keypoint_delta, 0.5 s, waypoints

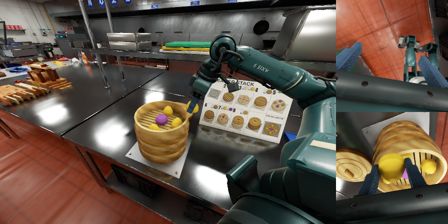R 96 233 383, -24 96 12, -47 0 -88, 48. L -523 75 -11, 0 100 0, 85 0 53, 110. Base. Head -32 34. Camera 1283, 0 56 83, 100 0 0

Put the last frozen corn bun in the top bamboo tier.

R500500500495499490504499508 L500500500 B582572541
